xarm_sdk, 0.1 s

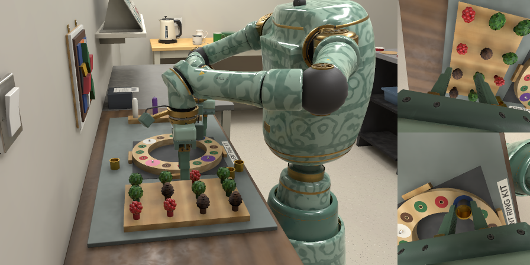R 365 -103 58, 0 0 -100, -98 19 0, 28. L 470 345 144, 0 0 -100, -4 -100 0, 48. Base. Camera 563 1165 557, -14 -92 -36, -99 15 0
right.set_servo_cartesian([365.1, -102.9, 57.7, 179.9, -0.1, -101.1])
right.set_gripper_position(219)
left.set_servo_cartesian([470.4, 345.2, 144.1, 179.9, 0.1, -2.1])
left.set_gripper_position(372)
base.move(0.0, 0.0, 0.0)

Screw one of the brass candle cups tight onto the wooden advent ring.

right.set_servo_cartesian([365.7, -101.8, 57.3, 179.8, -0.2, -101.0])
right.set_gripper_position(374)
left.set_servo_cartesian([470.6, 345.1, 144.0, 179.9, 0.1, -2.2])
base.move(-0.1, 0.0, 0.0)
